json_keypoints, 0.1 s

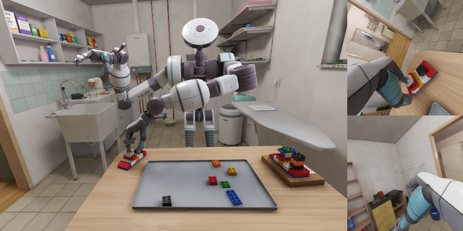R 565 -546 496, 82 20 -54, 45 -80 39, 119, tips 21 -14 152, 30 130 154, 6 130 155. L 668 -357 86, 42 -11 -90, 35 94 5, 25, tips 22 -26 153, 22 -88 154, 9 -54 93. Camera 1380 -53 482, -95 -12 -29, -11 99 -5
{"right": {"points": [466.6, -569.5, 560.8, 533.8, -490.2, 469.0, 596.2, -601.7, 523.6], "thumb": [21.3, -13.6, 151.9], "index": [29.9, 129.6, 153.6], "middle": [5.7, 130.3, 154.5]}, "left": {"points": [617.5, -343.6, 193.5, 676.3, -335.6, 86.8, 660.6, -377.8, 84.5], "thumb": [21.8, -25.6, 153.3], "index": [22.1, -88.2, 154.2], "middle": [8.8, -53.9, 93.0]}}

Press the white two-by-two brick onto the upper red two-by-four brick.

{"right": {"points": [469.0, -571.2, 559.6, 536.1, -491.8, 467.8, 598.6, -603.4, 522.1], "thumb": [21.2, -13.5, 151.9]}, "left": {"points": [618.4, -344.7, 178.2, 677.0, -333.9, 71.5, 660.9, -376.7, 68.2], "thumb": [21.5, -25.5, 153.1], "index": [22.0, -89.9, 154.9], "middle": [8.8, -54.0, 93.2]}}
